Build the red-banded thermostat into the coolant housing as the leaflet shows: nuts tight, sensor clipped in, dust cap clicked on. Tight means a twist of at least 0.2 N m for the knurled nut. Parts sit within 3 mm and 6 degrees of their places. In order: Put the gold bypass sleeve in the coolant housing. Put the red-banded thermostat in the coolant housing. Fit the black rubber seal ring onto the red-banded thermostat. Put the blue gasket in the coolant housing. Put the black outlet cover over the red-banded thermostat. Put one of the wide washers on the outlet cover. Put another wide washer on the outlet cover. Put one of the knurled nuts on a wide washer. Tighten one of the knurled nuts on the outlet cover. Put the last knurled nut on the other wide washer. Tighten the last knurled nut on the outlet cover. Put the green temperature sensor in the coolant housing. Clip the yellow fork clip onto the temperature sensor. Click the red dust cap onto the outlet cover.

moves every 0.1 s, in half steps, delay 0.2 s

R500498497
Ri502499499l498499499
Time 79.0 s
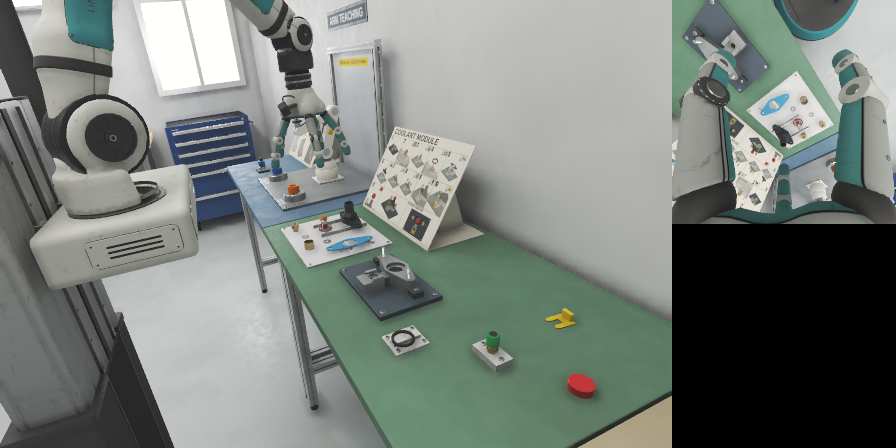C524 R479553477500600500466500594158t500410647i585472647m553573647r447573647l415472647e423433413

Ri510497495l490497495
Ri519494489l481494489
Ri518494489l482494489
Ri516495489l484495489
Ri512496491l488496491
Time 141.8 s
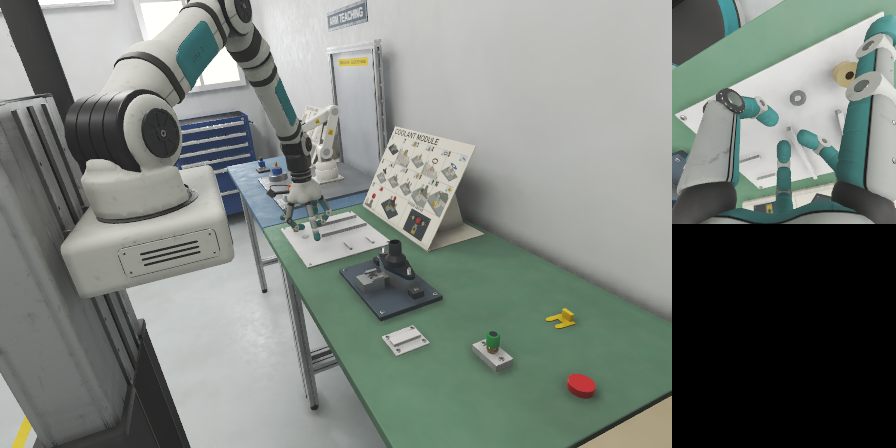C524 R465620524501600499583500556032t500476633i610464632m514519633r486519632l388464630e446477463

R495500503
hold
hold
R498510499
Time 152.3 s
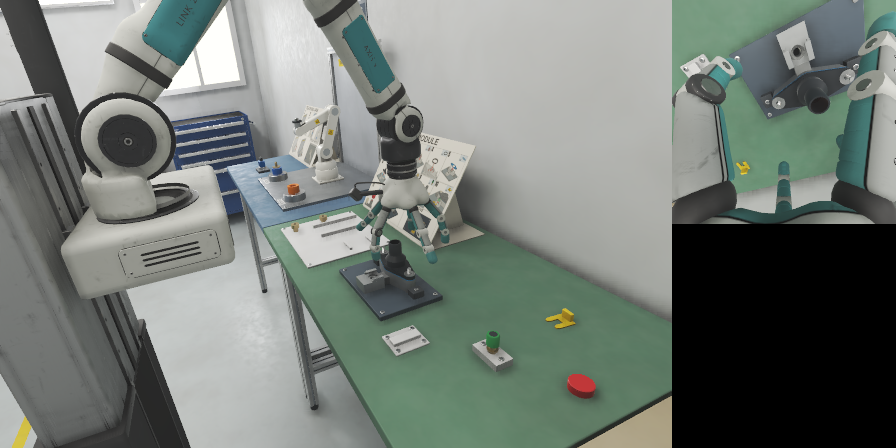C524 R526597444500600500582500557144t500422647i611464631m547565647r452565647l387463629e474451415

R451512608503496500500t500505500m494491500r506492500
R448514608503496500500t500505500m493491500r506491500
R448516608t500506500m493491500r506491500
R449516606502496501500t500507500m493491500r506491500
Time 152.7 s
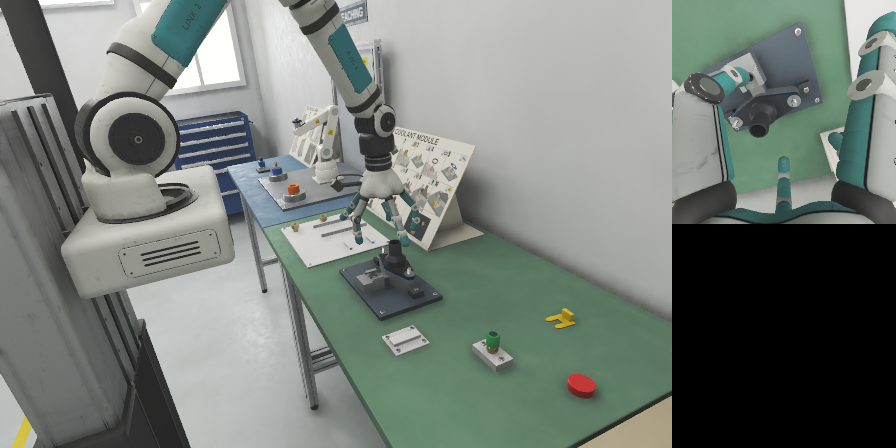C524 R515600467501600500581499558122t500430647i611464631m540555647r460555647l387463629e470454427

R449516606t500507500m493491500r507491500
R448514608502496501500t500507500m493490500r507491500
R448514608t500508500m493490500r507491500
R449516609503496500500t500508500m493490500r507491500
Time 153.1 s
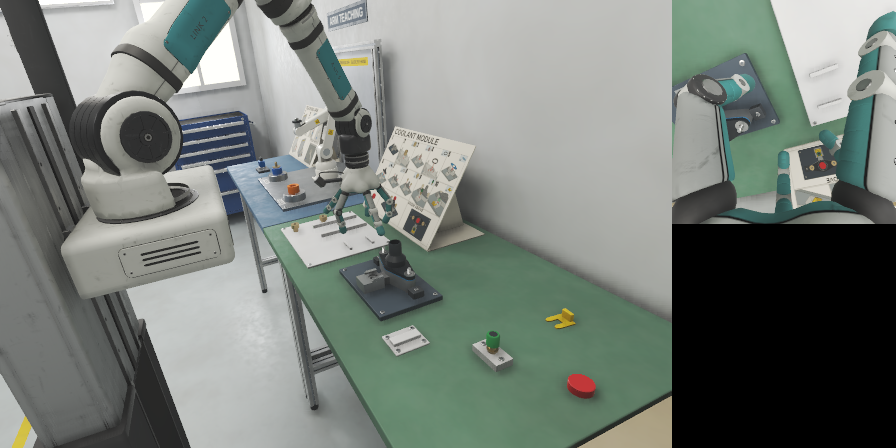C524 R504603491500600500580500560098t500438647i611464631m532544647r467545647l387463629e465461441

R451516608503496500500t500508500m493491500r507491500
R449514606502496501500t500509500m493491500r507490500
R448514608500496500500t500510500m493491500r507490500
R448516608t500511500m493491500r507490500
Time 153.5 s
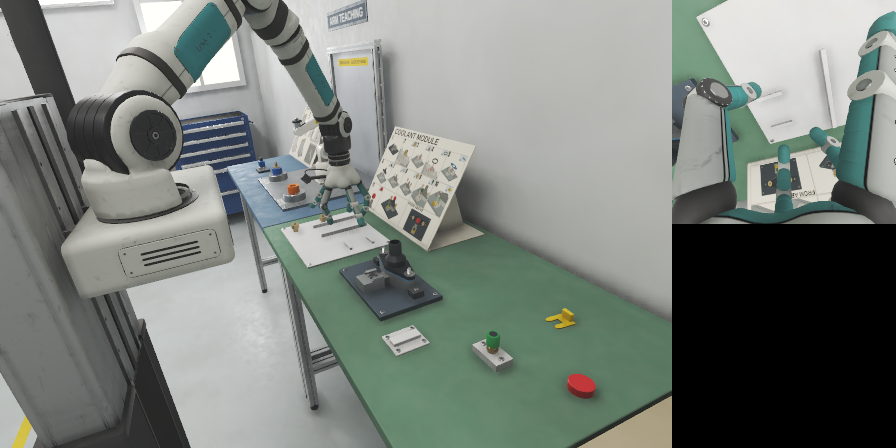C524 R493607515500600500578500562073t500449647i611464631m523533647r475534647l387463629e459470453

R449516606503498500500t500511500m497495500r504495500
R453516602503496500500t500511500m497496500r504495500
R456516592t500511500
R466516568t500501499m499498499r502497499
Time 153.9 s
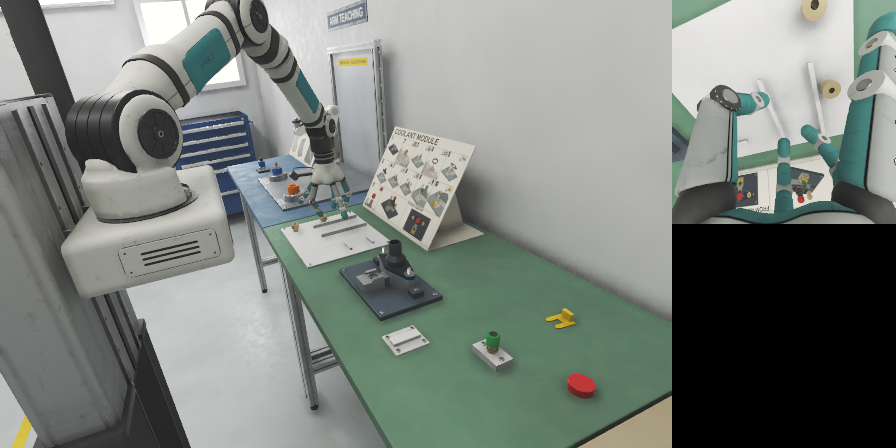C524 R482611539500600500577500564050t500462647i611464631m518525647r482525647l387463629e453484464

R478516544t500504498i499500500m497496498r503496498l502501502
R490508521t500503500i502500498m500499500r500500499l500501500
Rt500503501m501501501
Rt500503501i504499496l499500499
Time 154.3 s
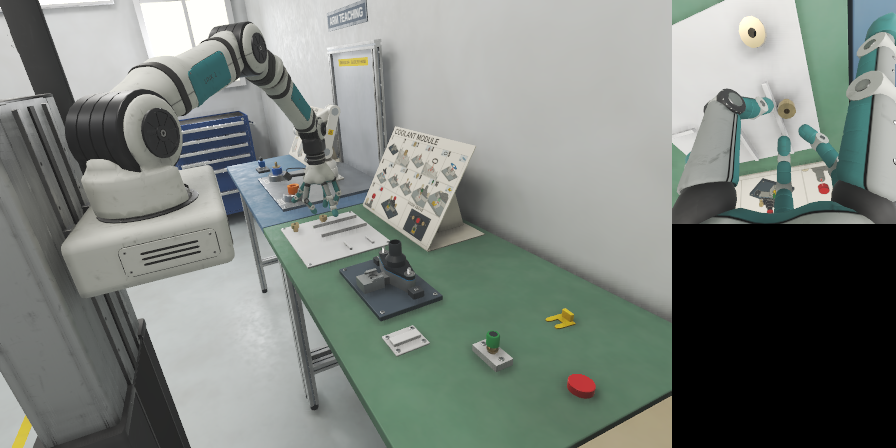C524 R477615550500600500576500565040t500469646i609465633m516522646r484522646l388464630e450494469

R498498496t500501500i503499497m499499500r501499500l500499500
R498500496t500501500m500501500r500500501l500499500
R497508497t500501500i502499498m500501500
R497518497500498500500m501501500
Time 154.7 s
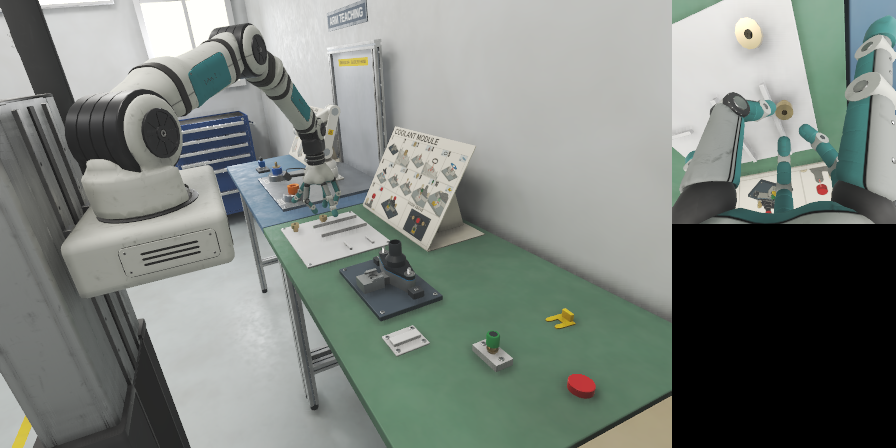C524 R477615550500600500576499565040t500471646i610465632m516522647r484522646l387463629e450494469

R497524497
R498526499i504499496
R498522499
R498516499502500501500
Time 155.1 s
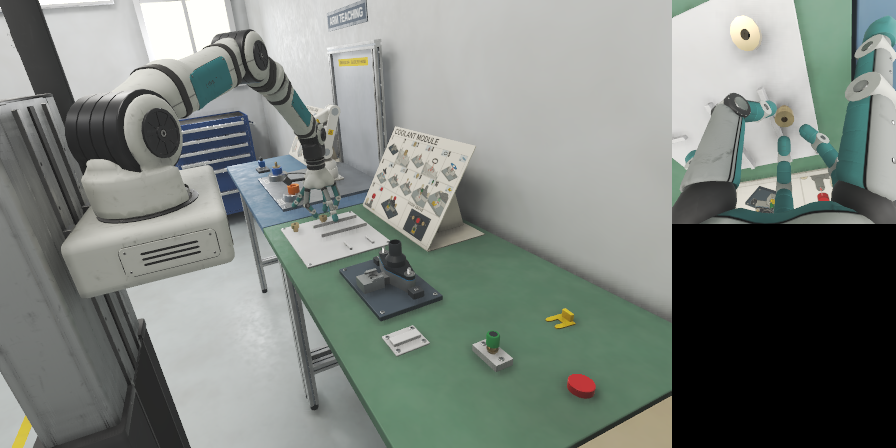C524 R476620550500600500576500565041t500472646i609465633m517523647r483523647l387463629e451498470

Ri502499498
hold
R500496497
Ri504499496
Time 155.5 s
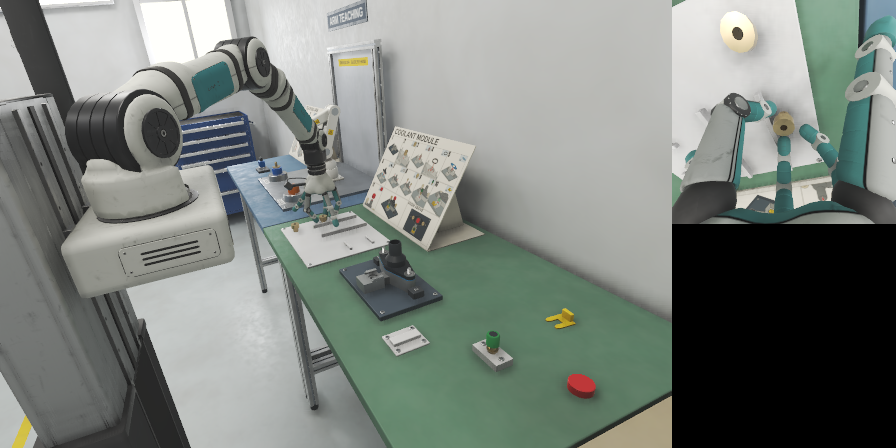C524 R476623550500600500576500565041t500472646i609465633m517523647r483523647l387463629e451500470

Rt500502500m499498500r502498500
R498498496t500505500m497496500r503495500
Ri503499497m497496500r504495500
Rt500505500m497496500r504495499
Rt500505500m497496500r504495499
Rt500505500m497496500r503495500
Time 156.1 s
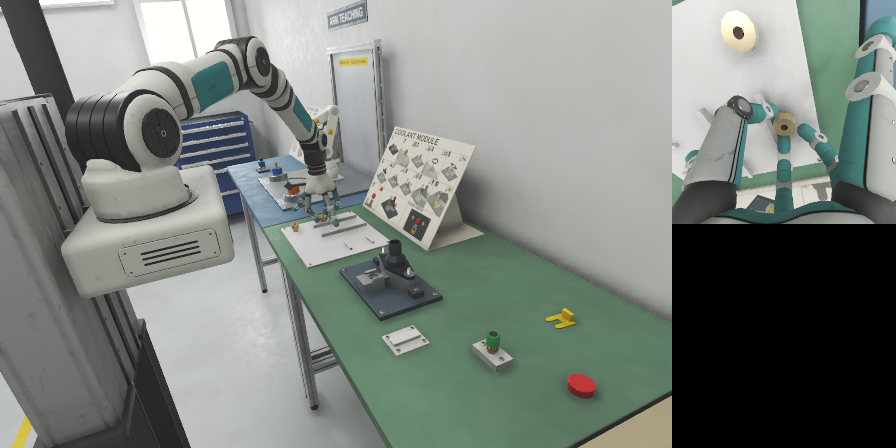C524 R476623550500600500576500565032t500476647i610465632m515520647r486519647l387463629e451500470

Rt500505500m497495500r503496500
Rt500500499m497495500r500500499
Rt500502499m499498499r502497499
Rt500506497i502499498m497497497r503495497l501501501
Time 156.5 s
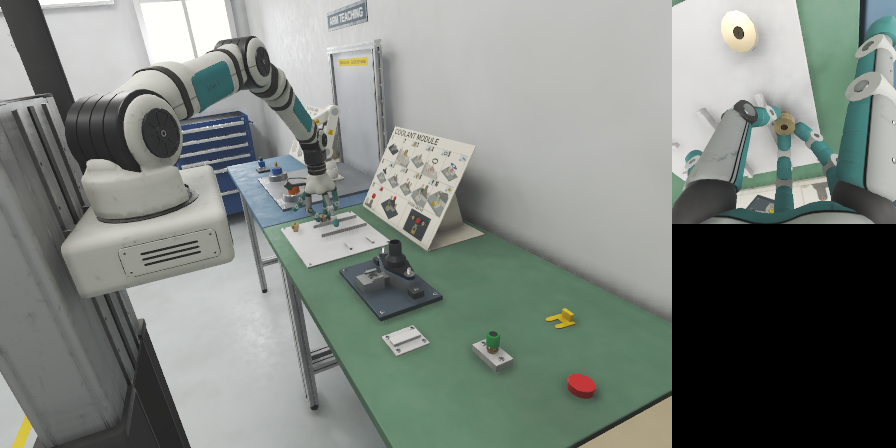C524 R476623550500600500576500565023t500480647i610465632m512516648r489516648l387463629e451500470

Rt500509497i498500501m497496497r504494497l504502504
Ri495501504l507502506
Rt500507497i495502504l506502505
Ri496501503m497495497r504494497l506502505
Rt500507496m496495497l506502505
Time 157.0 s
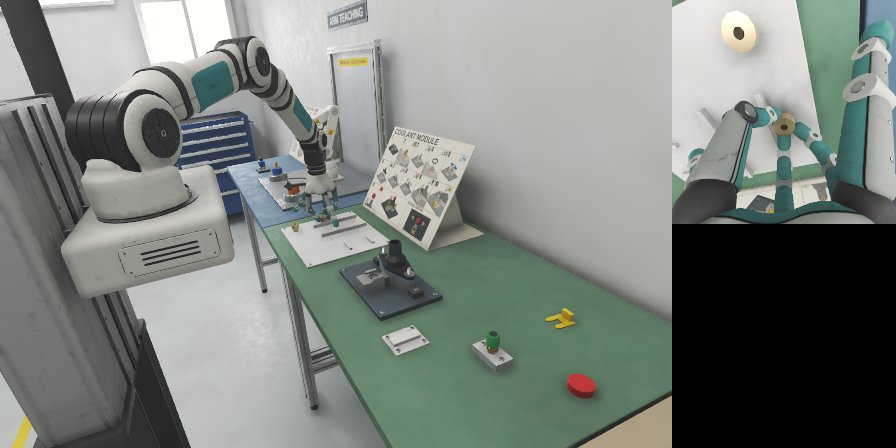C524 R476623550500600500576500565022t500481647i604466637m511516647r489515647l392465634e451500470

Ri499500500l506502505
hold
R500494497i501500499
R500476497
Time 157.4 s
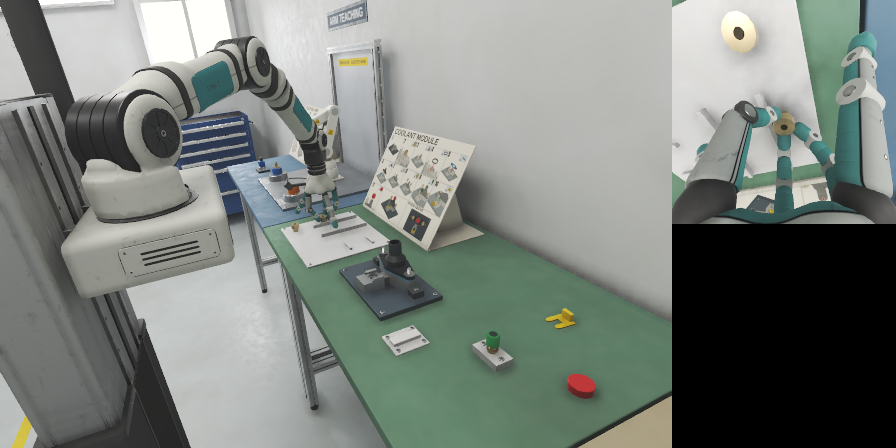C524 R476623550500600500576500565022t500481647i598468641m511516647r489515647l399467639e451500470

R503458490
R515448463
R528448432500498500500
R539452410500496500500t500509496i504499497m496494496r505492496
